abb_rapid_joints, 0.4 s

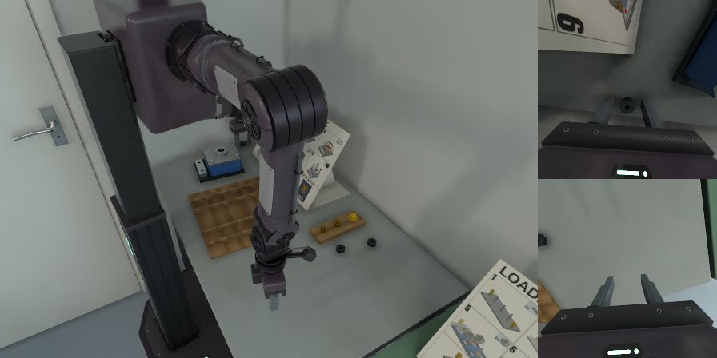R joints 40 104 -126 120 -6 -19 -72, 66 -425 835, 0 0 -100, -41 -91 0, 48. L joints 0 1 9 80 17 -79 62, 430 324 765, 0 7 -100, -100 4 0, 48. Torso joints 853. Base. Camera -214 -849 1590, 44 66 -61, 83 -56 -2
T_ROB_R: MoveAbsJ [40.4,103.9,-125.7,120.1,-5.6,-19.5,-72.1], vmax, fine, tool0;
T_ROB_R: g_MoveTo 47.8;
T_ROB_L: MoveAbsJ [-0.3,0.9,9.0,80.3,17.0,-78.9,62.0], vmax, fine, tool0;
T_ROB_L: g_MoveTo 48.4;
Set_torso [853.3];
Set_base [0.0,0.0,0.0];

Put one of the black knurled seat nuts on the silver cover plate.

T_ROB_R: MoveAbsJ [40.4,103.9,-125.6,120.1,-5.7,-19.5,-72.1], vmax, fine, tool0;
T_ROB_L: MoveAbsJ [-0.2,1.0,8.8,80.3,17.1,-79.0,62.1], vmax, fine, tool0;
T_ROB_L: g_MoveTo 0.0;
